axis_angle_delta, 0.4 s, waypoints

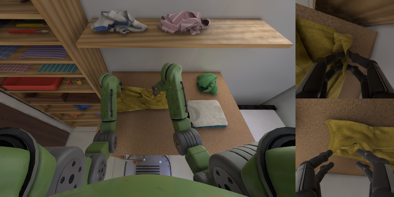R 529 -90 919, 29 6 -96, -19 98 0, 60, tips 18 -38 146, 18 38 147, -18 38 146, -18 -38 146. L 616 222 853, 52 6 -85, 84 11 52, 0, tips 18 12 146, 18 -5 143, -18 -9 144, -18 8 144. Base. Head 0 57. Camera 103 0 1497, 54 0 -84, 0 -100 0

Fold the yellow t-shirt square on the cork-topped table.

right position: 0.0 0.0 0.0; gripper: 6.0; thumb: 0.0 0.0 0.0; middle: 0.0 0.0 0.0; ring: 0.0 0.0 0.0
left position: -0.6 -0.1 0.9; rotation: 0.20 -0.90 0.38 0.1; gripper: 0.0; thumb: 0.0 -2.4 -1.3; index: 0.0 2.5 -1.6; middle: 0.0 3.0 -1.8; ring: 0.0 -3.0 -1.9
base: 0.0 0.0 0.0
